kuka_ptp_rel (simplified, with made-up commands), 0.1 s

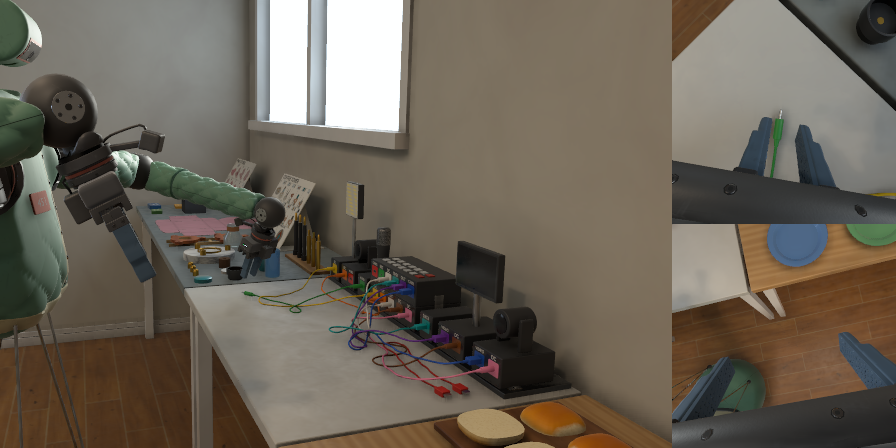R joints 102 115 -79 144 -83 83 -162, 393 -524 353, 41 8 -91, 20 -98 0, 110. L joints 63 75 -78 115 74 -105 171, 576 528 71, -27 31 -91, 76 66 0, 26. Torso joints 634. Base. Camera 499 -1391 549, 17 97 -17, 99 -17 2

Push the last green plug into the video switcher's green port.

L: PTP_REL {A1 -0.01, A2 0.06, A3 0.00, A4 0.02, A5 -0.01, A6 0.04, A7 -0.03}
